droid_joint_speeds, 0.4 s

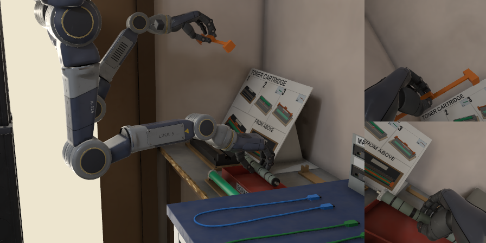R joints -4 6 -7 85 -8 -31 18, 574 -115 77, 40 12 -91, 92 -1 40, 19, tips 16 30 124, 21 64 126, 4 64 125, -13 64 122, -28 61 109. L joints 14 20 -5 122 16 -56 -5, 561 217 406, 76 -9 -64, -65 0 -76, 7, tips 15 -36 124, 21 -57 126, 4 -58 125, -13 -59 121, -28 -54 109. Torso joints 673. Base. Camera -38 -1297 557, 30 92 -26, 95 -32 -1

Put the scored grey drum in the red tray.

[0.14, 0.04, 0.05, -0.05, 0.33, -0.10, -0.35, 0.95, 0.000, 0.000, 0.000, 0.000, 0.000, 0.000, 0.000, 0.000, 0.000, 0.000, 0.000, 0.000, 0.000, 0.000, 0.000, 0.00, 0.00, 0.00, 0.00, 0.00, 0.00, 0.00, 1.00, 0.000, 0.000, 0.000, 0.000, 0.000, 0.000, 0.000, 0.000, 0.000, 0.000, 0.000, 0.000, 0.000, 0.000, 0.000, 0.000, 0.000, 0.000, 0.000]
